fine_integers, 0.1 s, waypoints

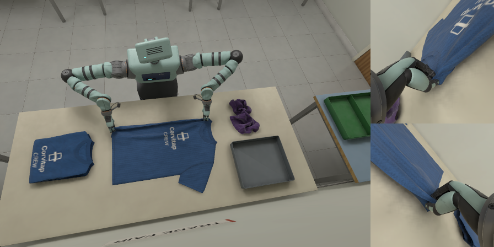R 437 -323 24, 14 0 -99, 99 -1 14, 1, tips 14 36 103, 17 51 106, 4 49 105. L 439 301 24, 13 0 -99, -99 1 -13, 1, tips 14 -36 102, 17 -50 105, 4 -50 105. Base. Camera 957 3 1202, -38 12 -92, 16 99 6
43662,-32334,2391,21579,21465,1497,144,1440,3615,10250,1690,5108,10566,365,4931,10495,43936,30117,2369,-21451,21634,-1442,136,1396,-3589,10237,1739,-4982,10504,375,-4988,10513,0,0,0

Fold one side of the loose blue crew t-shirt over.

43267,-32270,2591,21647,21544,1225,1736,1240,2215,10450,1790,5408,10466,365,5531,10495,43680,30166,2557,-21534,21721,-1222,914,1296,-2589,10437,1739,-5282,10504,375,-5388,10513,-11,5,1
